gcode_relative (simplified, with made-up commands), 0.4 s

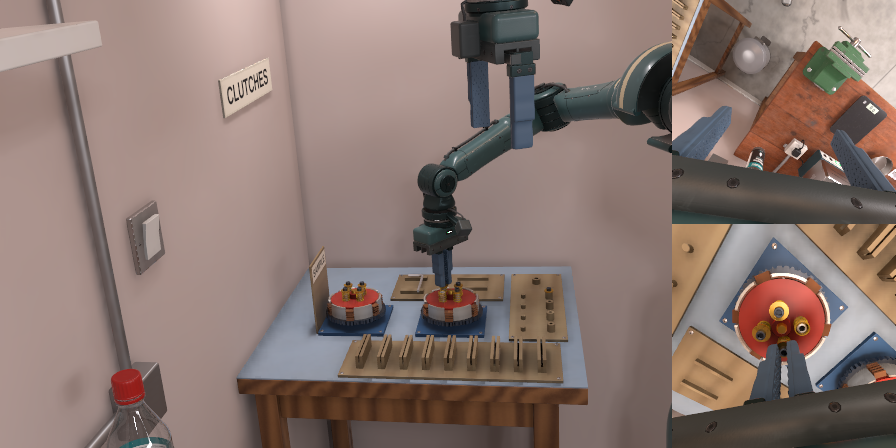R 397 -447 85, 0 0 -100, 87 49 0, 9. L 516 212 538, 0 0 -100, 0 100 0, 110. Base. Camera 823 1022 724, -14 -94 -31, -98 18 -9

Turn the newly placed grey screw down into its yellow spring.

T1 G91 G1 X-0.1 Y-0.3 Z-1.2 A0.0 B0.1 C-51.2 S0.0
